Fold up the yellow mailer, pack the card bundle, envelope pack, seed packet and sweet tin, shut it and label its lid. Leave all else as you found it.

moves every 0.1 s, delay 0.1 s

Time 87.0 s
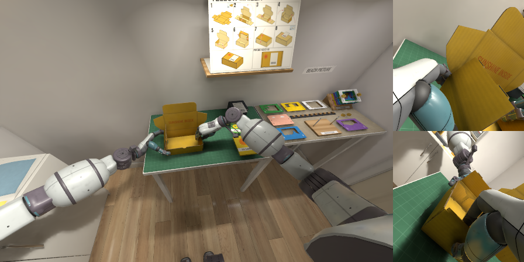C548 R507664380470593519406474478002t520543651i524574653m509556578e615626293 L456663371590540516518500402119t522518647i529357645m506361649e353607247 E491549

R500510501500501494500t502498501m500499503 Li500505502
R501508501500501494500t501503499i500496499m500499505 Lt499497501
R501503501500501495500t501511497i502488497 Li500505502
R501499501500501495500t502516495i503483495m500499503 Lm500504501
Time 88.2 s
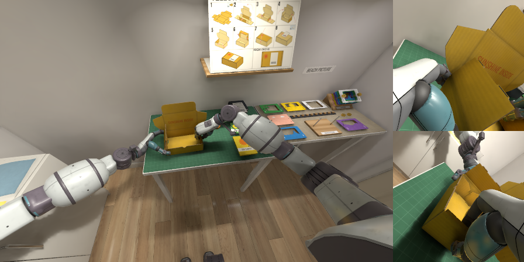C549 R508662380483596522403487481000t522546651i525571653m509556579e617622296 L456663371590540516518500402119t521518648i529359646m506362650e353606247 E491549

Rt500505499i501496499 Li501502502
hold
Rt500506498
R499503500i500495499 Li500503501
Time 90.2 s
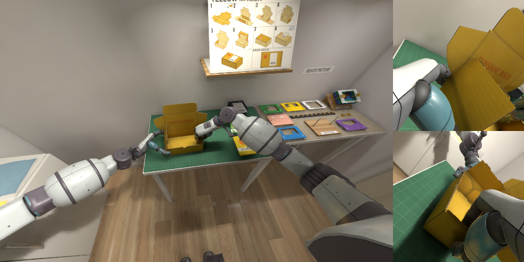C548 R507665381484596523403488481000t521545652i525569653m509557576e615623296 L456663372590540516518500402119t522517648i529358645m506362649e353607248 E491549

Rt502513496 Lt499499500
Lm500504501
hold
Rt501509497i501495498m500499502 Lt497501499i500502499m500502500
R502518500t500503499i500498499m500500501 Lt501508496i500496496m499495496
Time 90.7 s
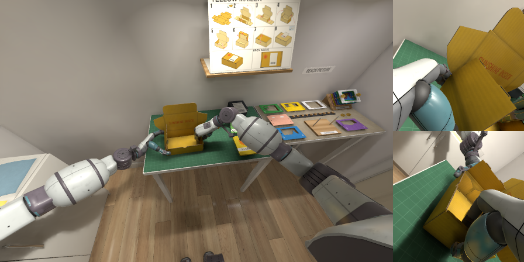C548 R507665381484596523403488481000t521544652i525568653m509557576e615624296 L457663372590541516518500402119t522517647i529359646m506362649e353607248 E491549

R502511500t500499500i500501500 Lt504511494i500493495m499493495
R502505500m500500501 Lt500510495i500492495m499492495
R502498500 Li500494497m500495498
R501493500 Lt498503499i500498500
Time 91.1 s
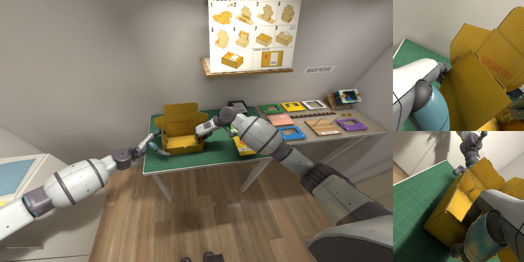C549 R507665380484596522403488481001t521542653i525570653m509557575e616623295 L457663371590541516517500402119t523527642i529353641m505356644e353606247 E491549

R501489500m500499502 Li500501502
R500488500m500499502 Lt500503499i500503502
R500490499 Li500503502
R500494499t500502500m500500501 Lt501500500
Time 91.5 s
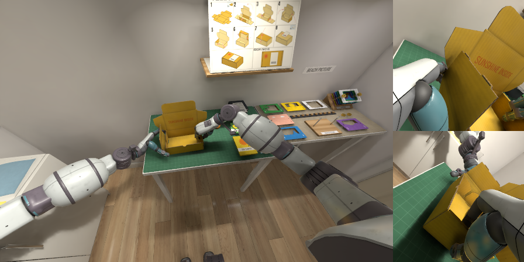C549 R508661380484596522403488481002t521541653i525570653m509557578e616622296 L456663371590541516517500402119t520530641i529351641m505353644e353606247 E491549

Lt501497502m500501500
Lt501493504i500503502m500502501
Lt500490504i500506502m500504501
Rt500503499 Lt500496501i500503501m500501500
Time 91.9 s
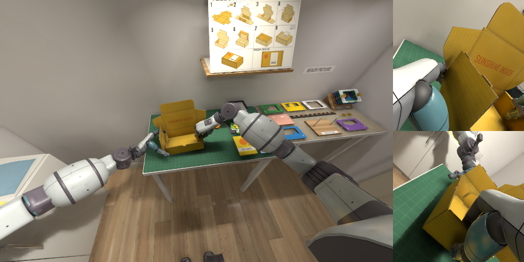C549 R508659380484596522403488481002t521541653i525570653m509557578e617621296 L456663371590541516518500402119t521529643i529353642m505354644e353606247 E491549

Li500503501m500501500
L500503500t501499501i501501501
L501503499m500500501
Rt501503499 Lt500500501
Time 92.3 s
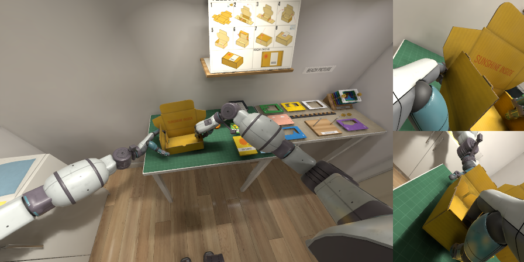C549 R508659380484596522403488481002t521541653i525570653m509557579e617621296 L456663371590541516517500402119t521526644i530355643m505356645e353606246 E491549

Lt500501500
Rt501504499 L500502500
R499501500t500504499 Lt501501499i499500501
R498502500t500500501i499503502m499498514 L496499499
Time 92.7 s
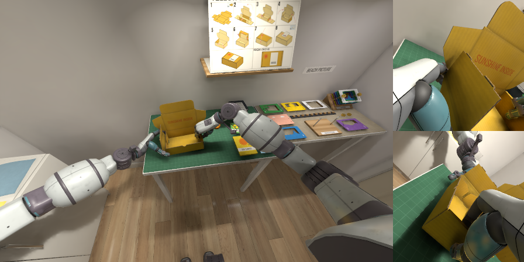C549 R508659380484596522403488481001t522541653i525570653m509557579e617621296 L456663371590541516517500402119t520527644i530355643m505356645e353607246 E491549

R496505500500499500500t500503500i499503501 L488495498i499500500
R495507500500498500500t501509498i501496499m500499508 L481493497t500501500
R495508501500498500500t501517495i502487495m500500497 L477492496m500498499
R496507501500498500500i502486495m500500496 L474490495500501502500t500501499
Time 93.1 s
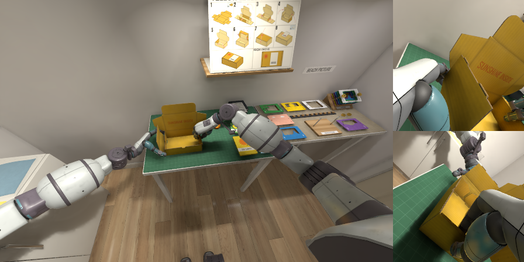C549 R506661380483596522403488479000t522545653i525571654m508554591e615622297 L451661370590541516517500402119t521528643i529355643m505356645e351605244 E491549

R498509500m500500496 L467488494500503505500t500502499
R499510500m500500496 L462487494499505506500e481470492
R499512500t502513496 L458487494498506507500e481467492
R499514500m500500496 L457486494499506508500e483469491
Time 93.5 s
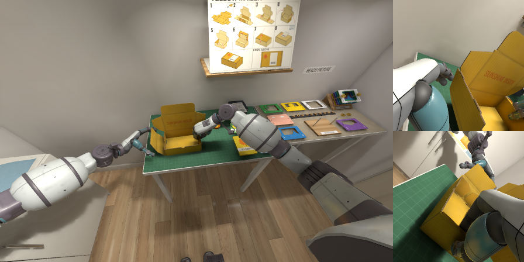C548 R505662381483596522403487478000t521546652i524570653m508554585e614622298 L436656367588547512513500401119t521530642i529355643m505354644e345597240 E491549

R499514500 L456485494499506508500
R499513500i502488496m500500496 L466489496499505506500
L483494499
Rm500501498
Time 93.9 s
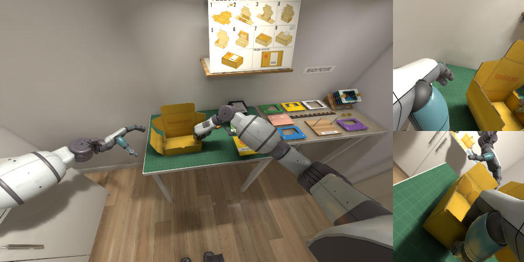C548 R505664380483596522403487478000t521546652i525570653m509555580e614623297 L420650364583555505506500400119t521530642i529355643m505354644e339585235 E491549

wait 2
L500501501
hold
L499500502
hold
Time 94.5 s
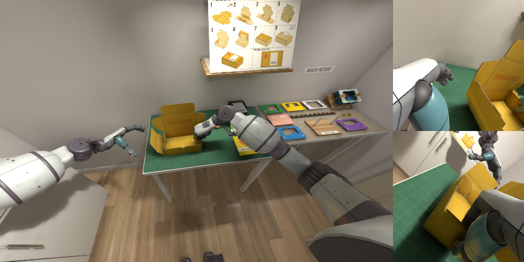C548 R505664380483596522403488478000t521546652i525570653m509555579e614623297 L420650364583555505505500400119t521530642i529355643m505354644e339585235 E491549

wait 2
Lt500499500i500500501m500501500
Lt501496503i498504504m500521503
Rt504513496m500500499 Lt501491506i495510507m501564491
Lt497487508i493515508m502581465
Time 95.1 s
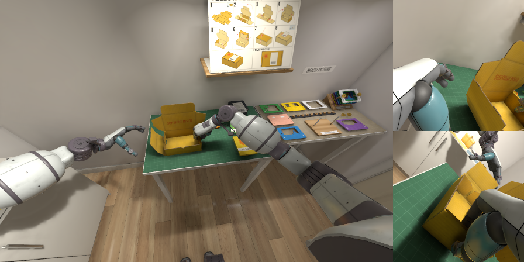C548 R505664380483596522403488478000t521546652i525570654m509555579e614623297 L420650364583555505505500400119t521528644i528356645m505368647e339585235 E491549

Lt498487507i495516507m503563449
Lt501491504i497508503m502528460
Lt502496502i499502501
Lm500502494
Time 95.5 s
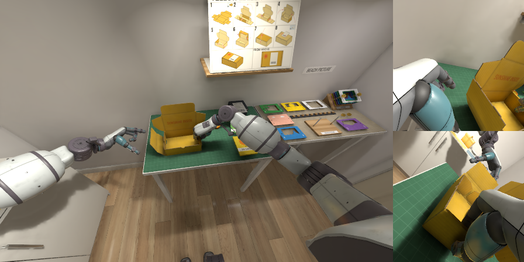C548 R505664380483596522403488478000t521546652i525570654m509555578e614623297 L420650364583555505505500400085t521514652i522372653m508445597e339585235 E491549

hold
L500501501500501501500t500494501i500501500
L500501502504505504500t500490501i499504501
L500500503509509507500t500488501i499507502
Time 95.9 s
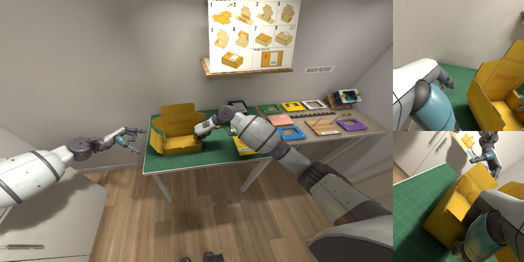C548 R505664380483596522403488478000t521546652i525570654m509555578e614623297 L420650364582556504504501400081t521510653i522372653m508446593e339585235 E491549

L500500502512512508500t500489500i500509501
L499499502512513509500t500490500i500511501
L500499502512513509500t500490500i500511500
L500498503512512509500t500489500i500510500
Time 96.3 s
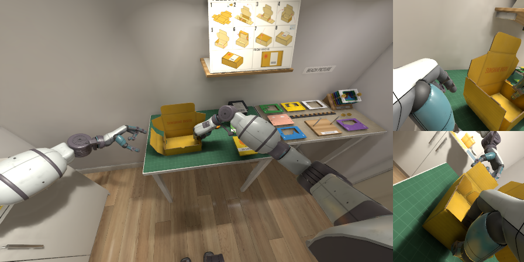C548 R505664380483596522403488478000t521546652i525570654m509555578e614623297 L420650365575566501485517403061t521496653i521384655m508446593e341589236 E491549

L500500502511512509500t500489500i500510500e504504506
L500499502512513509500t500489500i500510500
L501499502512513508500t500491500i500511500
L501501501511513508500t500498500i500511500
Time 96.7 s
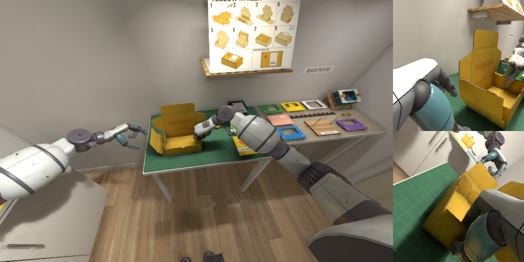C548 R505664381483596522403488478000t521546652i525570654m509555578e613623297 L420650366566576500465531412041t521483653i521397655m508446593e342592239 E491549

L500499502511513509500t500498500i500504500
L500498502512512509500t500503500
L501500501512512509500t500497500i500504500m500500499e501500507
Rt505513496 L501500500512513509500t500501500i500502500
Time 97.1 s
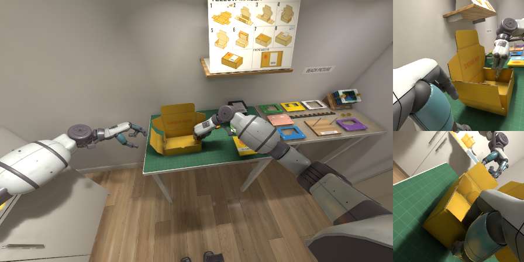C548 R505664381483596522403488478000t521546652i525570654m509555578e614623297 L420650366555583503445539426036t521481653i521403655m508446593e344594241 E491549

L500499501512513509500t500499500
L500499502511513509500t500498500m500500501
L501500502511513508500
L500499501512513509500i500501500
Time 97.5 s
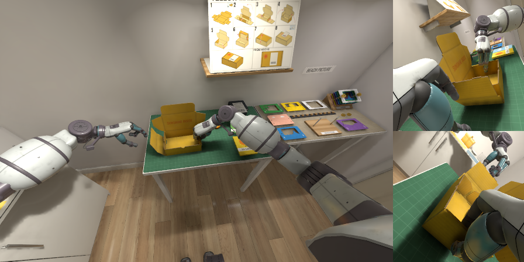C548 R505664380483596522403488478000t521546652i525570654m509555578e614623297 L420649366545589509427542446034t521479653i521405655m508446593e345594243 E491549

L500500500512512509500
L500500501511512509500
L501501500511513509500
L500500501512513509500e500496505
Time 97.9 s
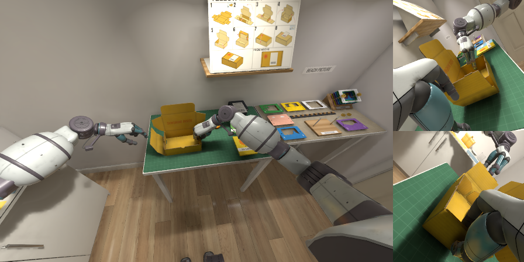C548 R505664381483596522403488478000t521546652i525570654m509555578e614623297 L419649366534592519413539471032t521478653i522406655m508446593e346595246 E491549

L500500501512513509500
L500499501511512508500
L501501500507508505500
hold
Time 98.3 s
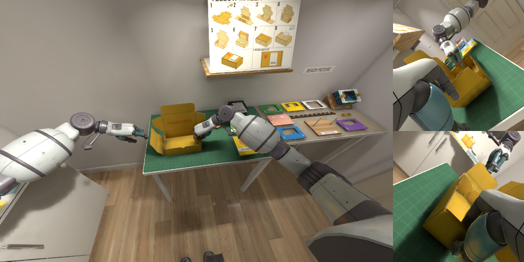C548 R505664381483596522403488478000t521546652i525570654m509555578e614623297 L419649367528592528406532490032t521478653i522406655m508446593e346594247 E491549

hold
L506502502
L514502503
L525498505500500499500
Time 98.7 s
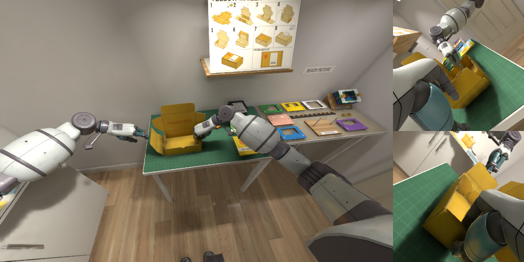C548 R505664381483596522403488478000t521546652i525570653m509555578e614623297 L422649367528592528405532492032t521478653i522406655m508446593e347595249 E491549

L531493507500500498500
L536491508e508504516
L536493508e508502517
L536497507500500502500e508502518
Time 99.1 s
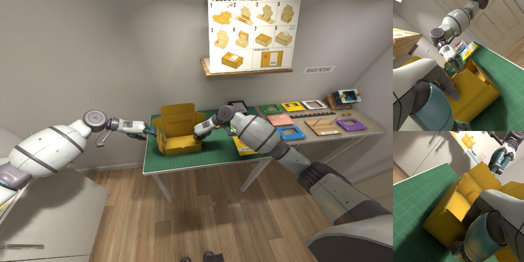C548 R505664381483596522403488478000t521546652i525570654m509555578e614623297 L435646369529591528406533492032t521478653i522406655m508446593e349597253 E491549

L535500506499499505500
L529503505499498506500m500499500
L522504504499498507500t500499500i500501500
L520511502498497511500t500498500i500503500
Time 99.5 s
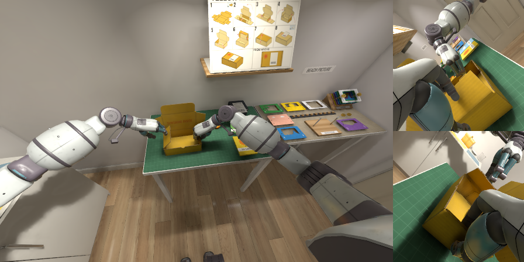C548 R505664380483596522403488478000t522546652i525570653m509555578e614623297 L448646371522593528404526490032t521478653i522407655m508446593e353597261 E491549

L521514502497496515500t501493499i501507499m500500498
L518517502497496516500t501485498i502515498m500501496
L512519502498497515500t501484497i502515497
L506520501498498511500t501481496i503518496m500500496e509498515
